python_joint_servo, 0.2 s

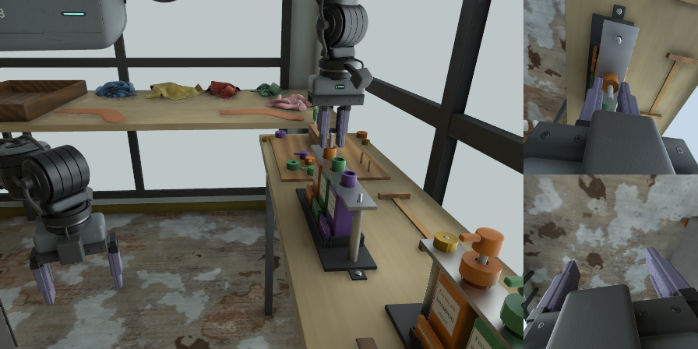R joints 7 -5 -37 91 0 -99 38, 391 24 750, 0 0 -100, 0 -100 0, 94. L joints 111 -5 117 111 60 11 -31, 374 498 950, 0 1 -100, 29 96 0, 24. Torso joints 420. Base. Camera 938 128 1163, -85 34 -40, 37 93 1
right.servo_j([0.118, -0.091, -0.649, 1.582, -0.004, -1.731, 0.659])
right.gripper.move(0.094)
left.servo_j([1.930, -0.096, 2.039, 1.939, 1.040, 0.188, -0.534])
left.gripper.move(0.024)
torso.move(0.420)
base.move(0.000, 0.000, 0.000)

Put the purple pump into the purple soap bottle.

left.servo_j([1.947, -0.103, 2.023, 1.946, 1.051, 0.207, -0.537])
